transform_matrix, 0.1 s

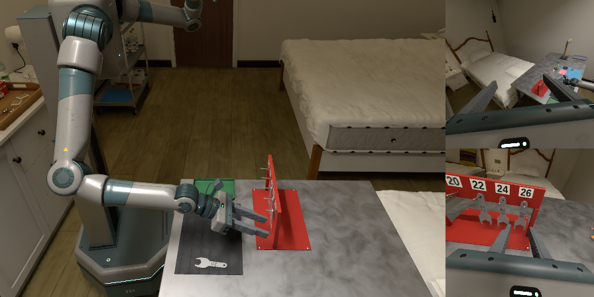R 558 -624 61, 89 -16 -43, -18 -98 0, 48. L 555 33 609, 51 -78 -35, -83 -56 4, 128. Camera 332 -1286 833, 12 81 -57, 99 -15 0
right matrix: 0.427 -0.177 0.887 0.558 -0.074 -0.984 -0.161 -0.624 0.901 0.003 -0.433 0.061; gripper: 0.048
left matrix: 0.225 -0.828 0.514 0.555 -0.270 -0.560 -0.783 0.033 0.936 0.037 -0.350 0.609; gripper: 0.128

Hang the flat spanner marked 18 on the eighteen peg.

right matrix: 0.444 -0.177 0.879 0.539 -0.078 -0.984 -0.159 -0.619 0.893 0.002 -0.450 0.063
left matrix: 0.224 -0.828 0.514 0.554 -0.269 -0.560 -0.784 0.033 0.937 0.037 -0.348 0.610
